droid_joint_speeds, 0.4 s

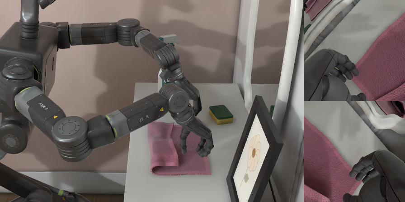R joints 87 51 -66 82 77 -74 13, 609 -303 71, -15 0 -99, 95 28 -14, 34, tips 15 23 125, 21 71 126, 4 72 126, -12 72 122, -28 74 109. L joints 102 7 -91 72 71 -72 56, 599 -64 65, -15 0 -99, -96 23 15, 36, tips 15 -21 124, 21 -72 125, 4 -72 125, -13 -73 122, -27 -75 109. Torso joints 184. Camera 485 -1447 853, 0 88 -47, 100 1 1

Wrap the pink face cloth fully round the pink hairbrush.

[-0.10, -0.21, -0.01, -0.32, -0.17, 0.34, -0.13, 0.57, 0.000, -0.005, 0.000, 0.000, 0.005, 0.000, 0.000, 0.006, 0.000, 0.000, 0.005, 0.000, 0.000, 0.005, 0.000, -0.11, -0.17, -0.06, -0.43, -0.20, 0.27, -0.17, 0.57, -0.002, 0.004, 0.000, 0.000, -0.005, 0.000, 0.000, -0.005, 0.000, 0.000, -0.006, 0.000, 0.000, -0.004, 0.000, 0.001]
